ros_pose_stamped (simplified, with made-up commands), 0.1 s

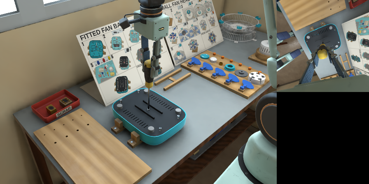R 475 -91 1017, 0 0 -100, 99 -16 0, 31. Base. Camera -25 461 1469, 57 -57 -59, -71 -70 -1
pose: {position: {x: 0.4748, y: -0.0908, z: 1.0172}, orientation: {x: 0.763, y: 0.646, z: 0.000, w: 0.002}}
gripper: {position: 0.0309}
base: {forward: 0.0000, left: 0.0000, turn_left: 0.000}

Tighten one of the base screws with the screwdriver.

pose: {position: {x: 0.4737, y: -0.0890, z: 1.0152}, orientation: {x: 0.903, y: 0.430, z: 0.000, w: 0.002}}
gripper: {position: 0.0221}
base: {forward: 0.0000, left: 0.0001, turn_left: 0.000}
